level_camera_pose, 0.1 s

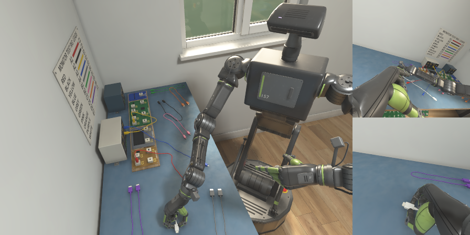R -76 901 372, 7 85 -52, -99 0 -13, 4, tips 18 33 106, 18 59 108, 7 45 62, -10 43 56, -22 42 50. L 272 610 453, -32 50 80, 93 0 37, 72, tips 15 12 123, 15 -106 124, 6 -43 75, -10 -40 66, -22 -39 60. Base. Camera 898, -6 65 76, 100 9 0
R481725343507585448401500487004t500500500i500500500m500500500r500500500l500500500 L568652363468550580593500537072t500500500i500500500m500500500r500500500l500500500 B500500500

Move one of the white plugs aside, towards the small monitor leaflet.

R482727340507585448401501487000t501514492i503485491m500499501 L568653363468550580593500537072
